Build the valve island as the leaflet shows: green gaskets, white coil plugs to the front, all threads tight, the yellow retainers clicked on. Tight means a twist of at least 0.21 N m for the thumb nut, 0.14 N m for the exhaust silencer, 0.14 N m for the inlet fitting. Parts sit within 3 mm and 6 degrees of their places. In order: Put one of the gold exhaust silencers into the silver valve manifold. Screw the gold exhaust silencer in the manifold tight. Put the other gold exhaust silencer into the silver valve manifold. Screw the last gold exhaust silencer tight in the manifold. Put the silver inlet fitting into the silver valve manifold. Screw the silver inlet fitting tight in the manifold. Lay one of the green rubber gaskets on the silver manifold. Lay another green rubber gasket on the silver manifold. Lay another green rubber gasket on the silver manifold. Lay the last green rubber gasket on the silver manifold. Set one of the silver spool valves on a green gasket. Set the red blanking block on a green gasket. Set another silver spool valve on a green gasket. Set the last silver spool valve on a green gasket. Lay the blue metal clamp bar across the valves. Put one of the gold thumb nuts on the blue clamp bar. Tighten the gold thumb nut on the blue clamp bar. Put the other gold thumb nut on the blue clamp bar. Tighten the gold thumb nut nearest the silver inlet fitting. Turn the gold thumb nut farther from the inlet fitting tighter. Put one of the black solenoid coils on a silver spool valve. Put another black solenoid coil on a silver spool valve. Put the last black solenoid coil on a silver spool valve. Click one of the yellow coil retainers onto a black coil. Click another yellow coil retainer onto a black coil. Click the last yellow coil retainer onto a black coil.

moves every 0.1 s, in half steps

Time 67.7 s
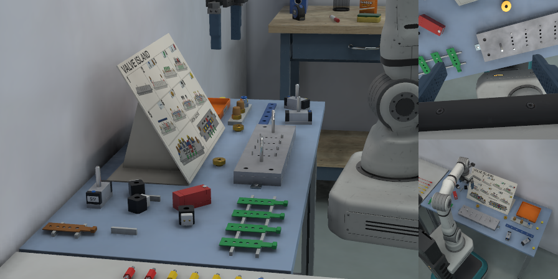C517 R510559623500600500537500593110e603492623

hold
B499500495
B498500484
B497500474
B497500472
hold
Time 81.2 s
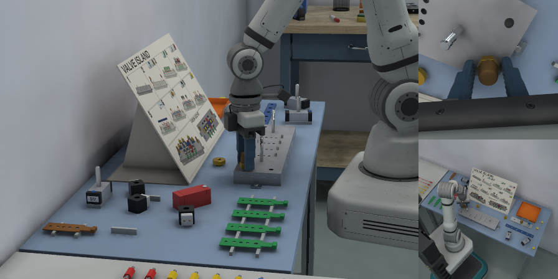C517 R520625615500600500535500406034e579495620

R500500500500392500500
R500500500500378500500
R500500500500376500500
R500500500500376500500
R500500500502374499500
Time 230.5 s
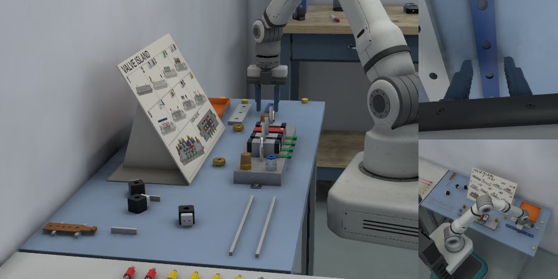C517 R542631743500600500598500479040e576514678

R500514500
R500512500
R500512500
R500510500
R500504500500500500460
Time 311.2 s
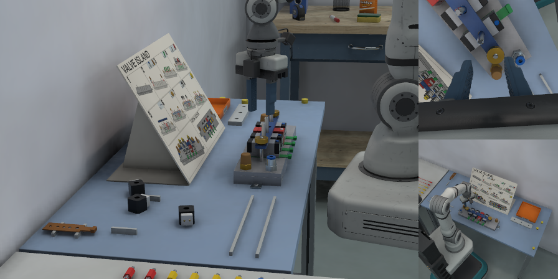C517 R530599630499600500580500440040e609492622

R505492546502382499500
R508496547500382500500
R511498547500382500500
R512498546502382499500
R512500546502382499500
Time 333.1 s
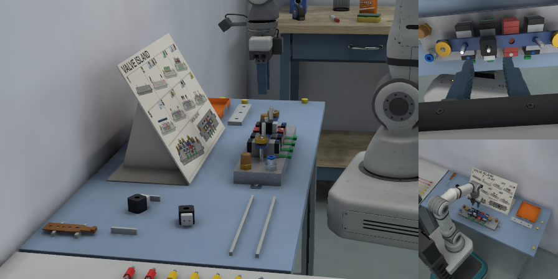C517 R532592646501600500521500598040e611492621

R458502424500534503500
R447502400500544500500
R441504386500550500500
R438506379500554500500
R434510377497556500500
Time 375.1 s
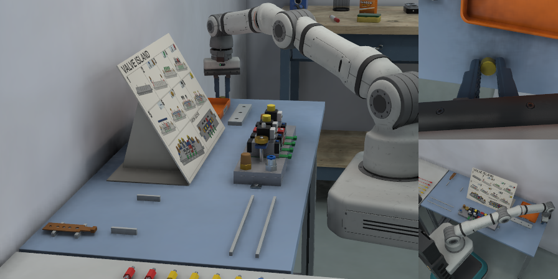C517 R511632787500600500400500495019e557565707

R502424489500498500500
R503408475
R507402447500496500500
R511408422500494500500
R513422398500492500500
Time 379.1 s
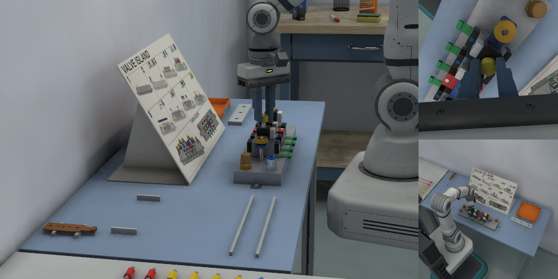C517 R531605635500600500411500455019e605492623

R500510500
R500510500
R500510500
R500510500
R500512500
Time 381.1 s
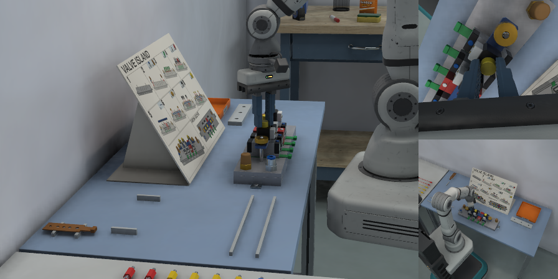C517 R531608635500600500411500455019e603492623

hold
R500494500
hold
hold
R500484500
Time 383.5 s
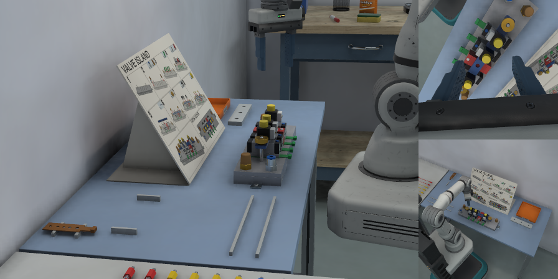C517 R538575634500600500411500455060e626494619

done
